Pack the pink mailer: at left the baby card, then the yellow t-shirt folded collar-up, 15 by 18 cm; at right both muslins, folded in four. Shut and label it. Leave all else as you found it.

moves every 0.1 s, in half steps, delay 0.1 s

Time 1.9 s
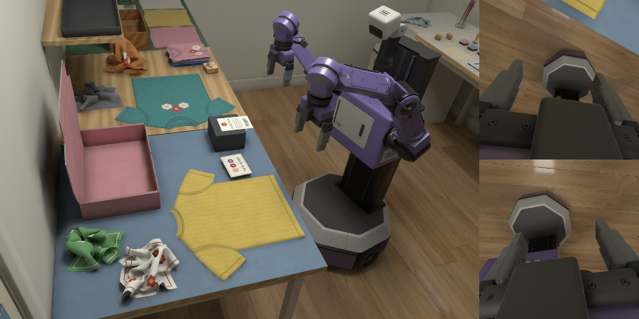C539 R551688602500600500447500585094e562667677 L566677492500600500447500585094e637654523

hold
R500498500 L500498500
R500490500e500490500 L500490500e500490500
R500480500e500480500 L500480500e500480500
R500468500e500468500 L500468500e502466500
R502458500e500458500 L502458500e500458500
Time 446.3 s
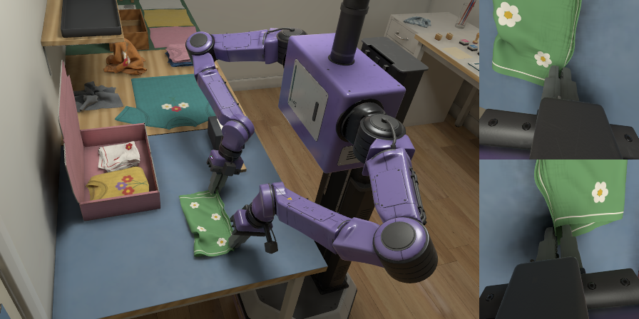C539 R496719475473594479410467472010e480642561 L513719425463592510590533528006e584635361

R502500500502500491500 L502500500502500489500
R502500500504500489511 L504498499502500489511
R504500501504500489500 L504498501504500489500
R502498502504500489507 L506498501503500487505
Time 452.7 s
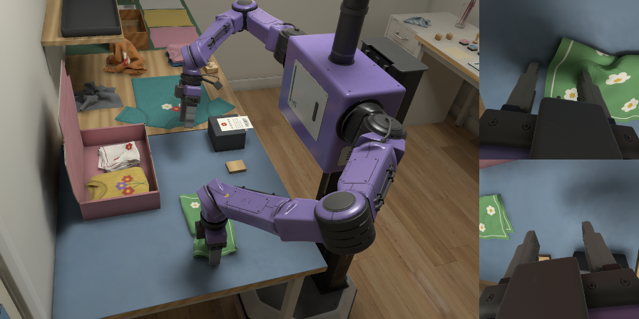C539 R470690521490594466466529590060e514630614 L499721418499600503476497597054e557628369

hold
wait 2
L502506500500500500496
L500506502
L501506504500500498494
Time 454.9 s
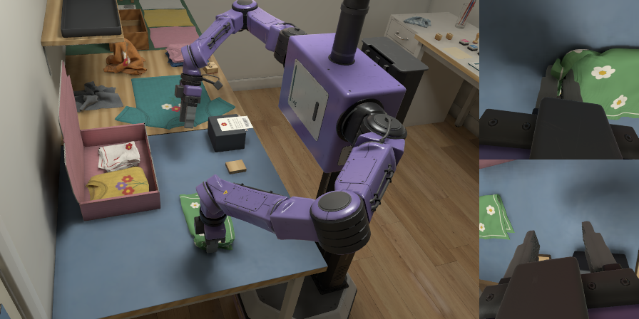C539 R470690521490594466466529590060e514630614 L498721423499600506477494597011e555629370

hold
L499506506
hold
hold
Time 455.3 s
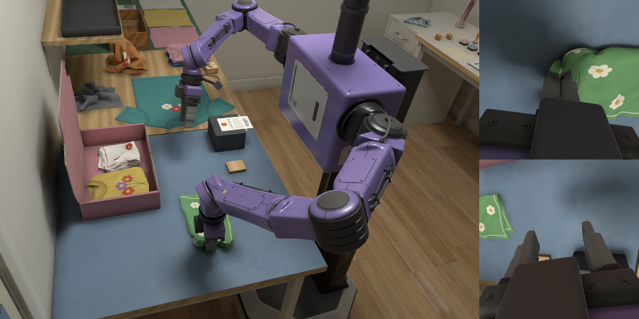C539 R470690521490594466466529590060e514630614 L497721424499600506477494597006e554629370

L501506504
hold
L500506502
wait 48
L500498502
L500490502498500500500
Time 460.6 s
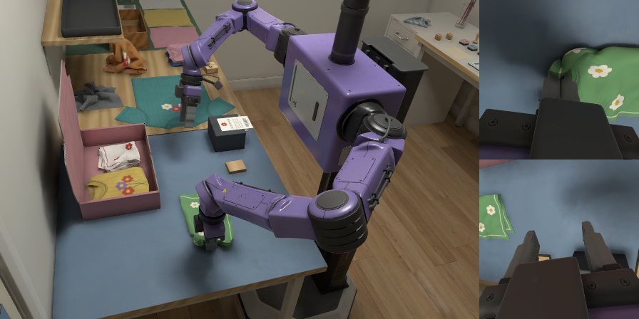C539 R470690521490594466466529590060e514630614 L497721424499600506477494597006e554629370

L499476504496500499500
L499464506494500499500
L497458513491498498500e487478509
L494456520489498498500
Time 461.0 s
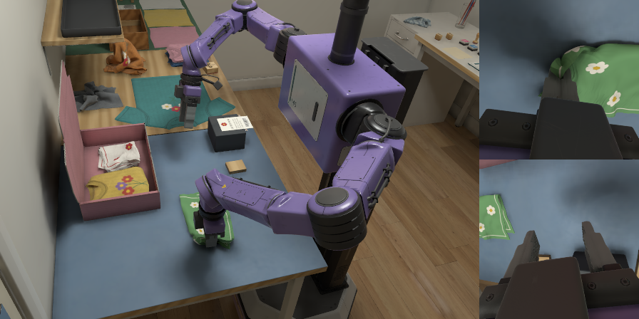C539 R470690521491594466466529590060e514630614 L497717425499600504477496597004e553626371

L490456529487498497500
L487454537485498495500
L487462546483496495500
L487468548483496495500e443470550
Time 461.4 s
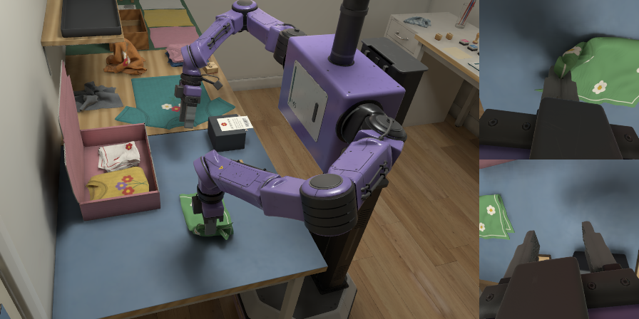C539 R470690521491594466466529590060e514631614 L495709430501600495475505597004e545619377

L486474550485496495500e445476552
L486478550485496495500e447476558
L484482552485498495500e447482562
L484486552485498495500
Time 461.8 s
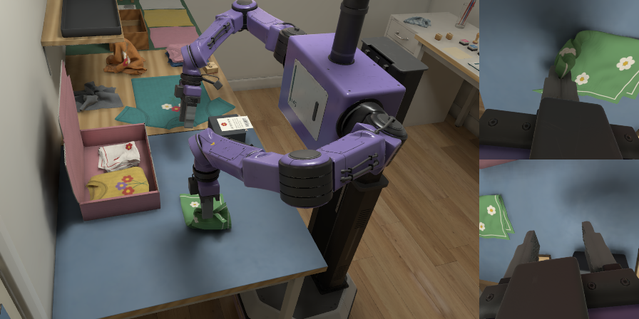C539 R470690521490594466466529590060e514630614 L493704439504599485473515595004e535615388

L485492554485496497500
L485500554485496497500
L485506554485496495500
L485512554485498495500e457506580
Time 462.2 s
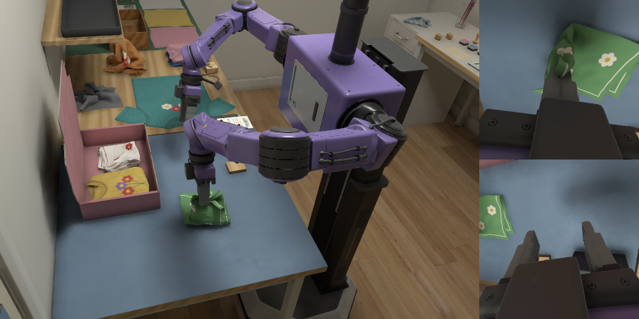C539 R470690521490594466466529590060e514630614 L490703449507597476472525592004e527613401

L484514552485498495500e463514577
L486518552487498497500
L486524550487496497500
L487532548487498497500
